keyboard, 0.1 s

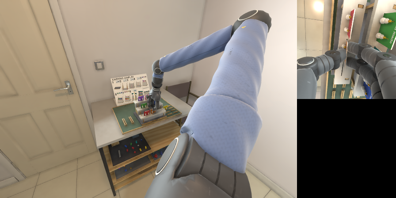R 37 515 783, -9 99 14, -52 -17 83, 0, tips 0 -10 175, 15 8 178, -15 8 177. Base. Head -62 28. Camera 653, 0 48 88, 100 0 0

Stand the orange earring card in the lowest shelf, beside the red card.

> a1 f1 i1 e2
